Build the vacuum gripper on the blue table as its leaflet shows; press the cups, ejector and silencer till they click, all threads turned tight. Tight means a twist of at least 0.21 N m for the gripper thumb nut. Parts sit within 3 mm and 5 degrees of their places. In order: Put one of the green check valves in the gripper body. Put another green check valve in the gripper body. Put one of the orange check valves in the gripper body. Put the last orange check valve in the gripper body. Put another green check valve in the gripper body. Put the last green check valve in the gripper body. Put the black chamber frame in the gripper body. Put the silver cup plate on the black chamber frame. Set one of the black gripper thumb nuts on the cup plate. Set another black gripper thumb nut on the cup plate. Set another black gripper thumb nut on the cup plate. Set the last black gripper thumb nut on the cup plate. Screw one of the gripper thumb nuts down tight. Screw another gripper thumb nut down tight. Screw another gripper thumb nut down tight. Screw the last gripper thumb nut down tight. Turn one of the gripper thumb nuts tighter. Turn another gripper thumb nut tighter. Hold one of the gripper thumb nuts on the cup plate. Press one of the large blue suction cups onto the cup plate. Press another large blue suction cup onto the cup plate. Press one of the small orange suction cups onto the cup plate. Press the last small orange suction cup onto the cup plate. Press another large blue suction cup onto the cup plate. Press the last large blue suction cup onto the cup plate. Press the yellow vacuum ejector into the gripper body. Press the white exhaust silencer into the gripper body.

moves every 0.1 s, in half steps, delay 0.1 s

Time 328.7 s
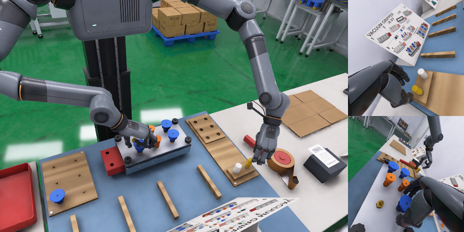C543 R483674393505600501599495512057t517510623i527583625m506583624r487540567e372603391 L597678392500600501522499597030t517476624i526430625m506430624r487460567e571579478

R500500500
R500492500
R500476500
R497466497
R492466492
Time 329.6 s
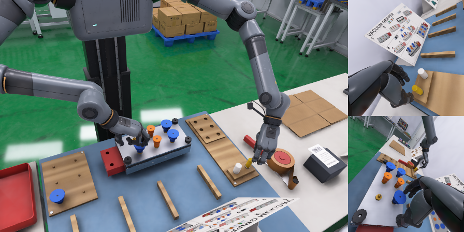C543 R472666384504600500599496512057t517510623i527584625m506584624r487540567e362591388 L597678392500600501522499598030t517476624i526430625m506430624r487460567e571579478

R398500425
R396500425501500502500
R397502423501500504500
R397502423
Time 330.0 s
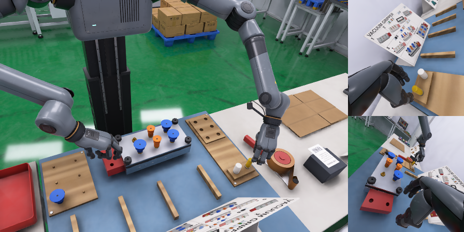C543 R449666368503600500599497512058t517510623i527584625m506584624r487540567e354571388 L597678392500600501522499597030t517476624i526430625m506430624r487460567e571579478

R398508425
R396516425501500504500
R403534432
R416554439
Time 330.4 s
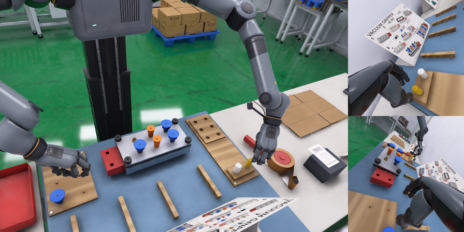C543 R427670352501600500599499512058t517510623i527584625m506584624r487540567e350566390 L597678392500600501522499597030t517476624i526430625m506430624r487460567e571579478

R441564455
R467564474
R488550491
R498530500
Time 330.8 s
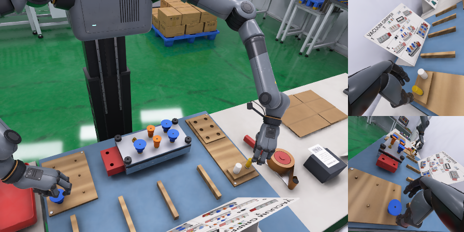C543 R419683346501600501599499512058t517510623i527584625m506584624r487540567e353576390 L597678392500600501522499597030t517476624i526430625m506430624r487460567e571579478

R500514500
R500506502
hold
hold
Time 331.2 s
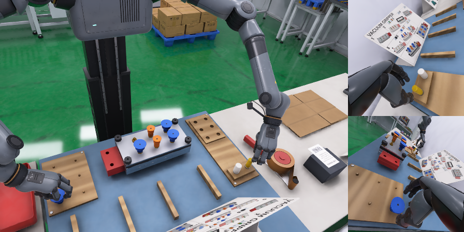C543 R419685346500600500599499512058t517510623i527584625m506584624r487540567e353578390 L597678392500600501522499598030t517476624i526430625m506430624r487460567e571579478

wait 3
R500500500
hold
hold
R501516504
R502532511500498502500
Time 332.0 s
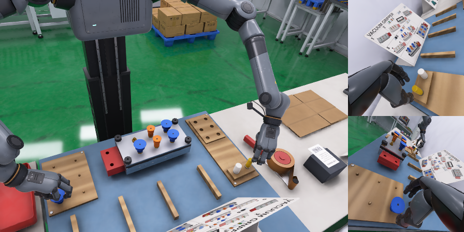C543 R419686346500600500599500512058t517510623i527584625m506584624r487540567e354578390 L597678392500600501522499598030t517476624i526430625m506430624r487460567e571579478

R501540515
R500538510t500504500i500497500m500498500e510520500
R501526506t500506500i499495500m500495500e509512498
R500510502
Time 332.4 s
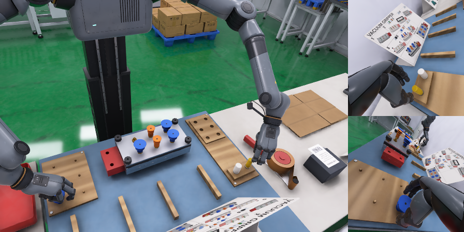C543 R419694348500600500599500513053t517512623i527582625m506582624r487540567e356583390 L597678392500600501522499598030t517476624i526430625m506430624r487460567e571579478

Rt500505500i500495500m500496500
Rt500504500i500495500m500496500
Ri500495500m500496500
Rt500503500i500495500m500496500
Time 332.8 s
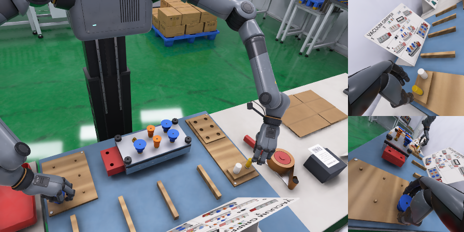C543 R419694348500600500599500513042t517517623i526576625m506577624r487540567e356583390 L597678392500600501522499597030t517476624i526430625m506430624r487460567e571579478

Rt500503500i500495500m500496500
Rt500503500i500495500m500496500
Rt500503500i500495500m500496500
Rt500504500i500495500m500496500
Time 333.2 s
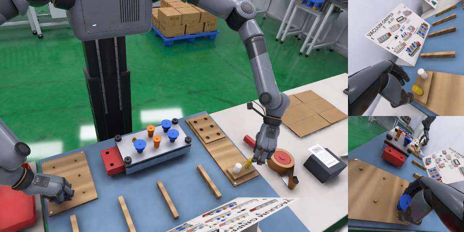C543 R419694348500600500599500513035t517520623i526571625m506572624r487540567e356583390 L597678392500600501522499597030t517476624i526430625m506430624r487460567e571579478

Rt500499500i500501500m500496500
Ri500501500m500496500
R500498500t501511499i499494499m500496499r500500499
R500486500t503529492i499485496m500489496r500500497
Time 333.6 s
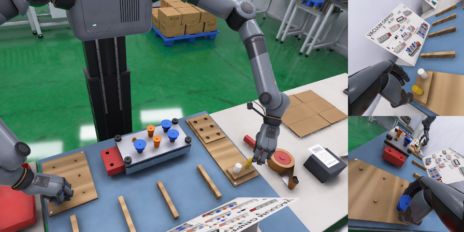C543 R419694348500600500599500513033t517520623i526570625m506569624r487540567e356583390 L597678392500600501522499598030t517476624i526430625m506430624r487460567e571579478

R500466500t503533490i499483495m500488495
R501436502m500487495r500500497
R506412508t503531489i499482495m500485494r500500497
R523406524t504533488i498481494m500484493r500500497
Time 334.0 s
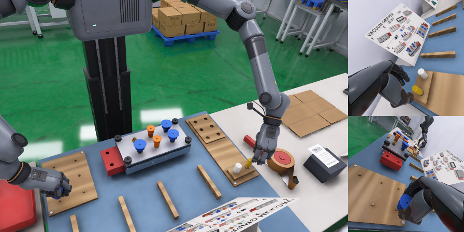C543 R419681349500600500599500513029t517524623i526569625m506569624r487540563e351573391 L597678392500600501522499597030t517476624i526430625m506430624r487460567e571579478

R543418545t504537485i498479493m500482492r500500497
R563442566t505541482i498476492m500480491r500500497e494452499
R578464578t506543480i498475491m500479490
R587482586t505540483i498477492m500480491r500501497
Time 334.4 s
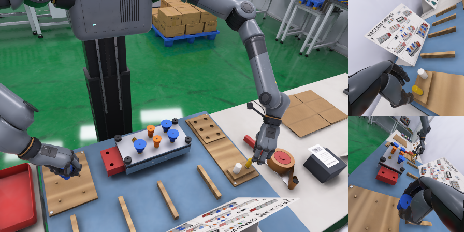C543 R432668361499600500599501513028t516524623i526569625m506570624r487540559e350563391 L597678392500600501522499598030t517476624i526430625m506430624r487460567e571579478

R588492588t505536486i498479493m500482492
R588496590t504532488i498481494m500484493
R588498590t504530490i499482495m500485494r500501499
R588498588t505534487i498480494m500482493
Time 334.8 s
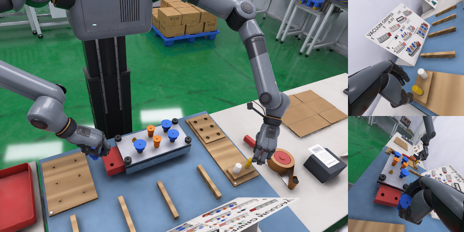C543 R451667381499600500599501513028t516524623i526569625m506570624r487541557e352574390 L597678392500600501522499598030t517476624i526430625m506430624r487460567e571579478

R587498586r500502499
R585500583i498479493
R582500581t504530490i499482495m500484494
R565500564499500498500
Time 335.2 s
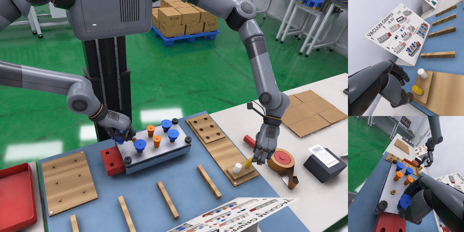C543 R470667399499600500599501513028t517524623i526569625m506570624r486543556e361594392 L597678392500600501522499598030t517476624i526430625m506430624r487460567e571579478

R545500545
R525502526
R511504513
R503504505
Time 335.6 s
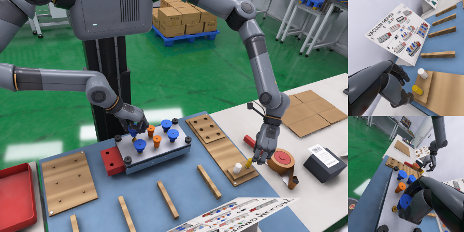C543 R477667406500600500599500513029t517524623i526569625m506570624r486543556e366602394 L597678392500600501522499598030t517476624i526430625m506430624r487460567e571579478

hold
R500502500
hold
hold
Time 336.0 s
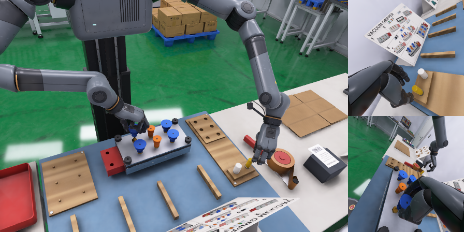C543 R477668406500600500599500513029t517524623i526569625m506570624r486543556e366602395 L597678392500600501522499598030t517476624i526430625m506430624r487460567e571579478

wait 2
R498510500501500494500
R496522501502500490500
R494528501
R496530499500500498500
